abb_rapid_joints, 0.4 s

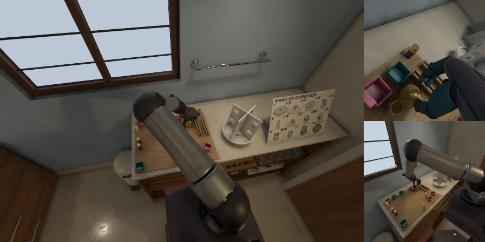R joints -32 67 -38 83 -5 35 95, 612 -36 78, 0 0 -100, 25 -97 0, 32, tips 15 23 124, 24 71 126, 6 70 125, -10 40 66, -21 39 59. Torso joints 793. Base. Head -11 52. Camera 17 140 852, 60 -12 -79, -20 -98 0
MoveAbsJ [-32.2,67.3,-37.6,83.3,-4.8,35.4,95.1], vmax, fine, tool0;
g_MoveTo 32.5;
Set_thumb [15.4,23.1,124.1];
Set_index [23.8,70.7,125.5];
Set_middle [5.9,70.4,125.3];
Set_ring [-9.7,40.1,65.6];
Set_little [-21.2,39.4,59.1];
Set_torso [793.3];
Set_base [0.0,0.0,0.0];
Set_head [-11.4,52.0];

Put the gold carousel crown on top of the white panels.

MoveAbsJ [-31.9,70.9,-37.1,82.4,-4.0,33.4,96.6], vmax, fine, tool0;
g_MoveTo 20.4;
Set_thumb [15.4,27.0,123.8];
Set_index [23.8,65.5,125.3];
Set_middle [5.9,66.6,125.1];
Set_ring [-9.7,40.0,66.4];
Set_little [-21.3,39.3,59.9];
Set_base [0.1,-0.1,0.0];
Set_head [-11.2,52.0];
